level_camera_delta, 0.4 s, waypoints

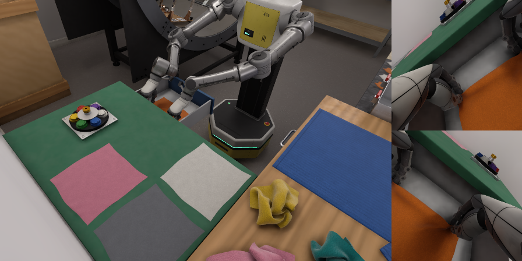R -213 883 1058, -1 100 -1, -64 -1 -77, 0, tips 18 45 133, 26 60 135, 6 60 134, -11 45 62. L -64 883 925, -1 100 -1, 69 1 72, 0, tips 18 -46 133, 26 -60 135, 6 -58 134, -11 -45 62. Base. Camera 1593, 4 71 70, 100 -6 0

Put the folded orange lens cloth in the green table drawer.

R500500500500500500526t497484501i500511500m500512501r500498508 L500500500500500500526t497517501i500488500m500486501r500502508 B500500500
